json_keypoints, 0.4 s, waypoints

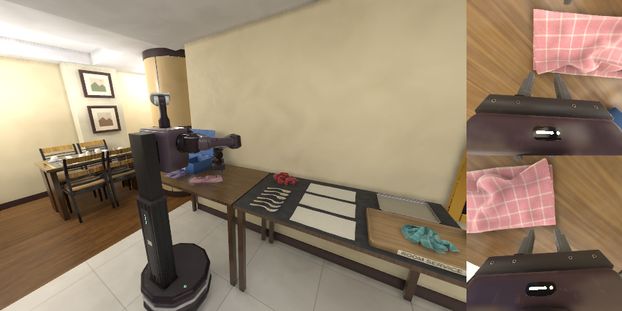R 496 -76 63, 9 8 -99, 65 -76 -1, 40. L 597 12 62, -10 -7 -99, -64 77 1, 41. Base. Camera -658 -1016 656, 80 54 -26, 55 -83 -3
{"right": {"points": [485.0, -86.1, 182.5, 476.8, -53.1, 63.6, 515.4, -98.8, 63.3]}, "left": {"points": [608.7, 20.6, 181.6, 577.7, 35.2, 62.6, 616.8, -11.4, 62.3]}, "base": [0.0, 0.0, 0.000]}

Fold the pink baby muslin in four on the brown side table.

{"right": {"points": [500.3, -76.7, 145.2, 492.0, -43.6, 26.3, 530.7, -89.3, 26.0]}, "left": {"points": [596.8, 16.8, 145.0, 565.8, 31.4, 26.0, 604.9, -15.1, 25.6]}, "base": [0.0, 0.2, 0.000]}
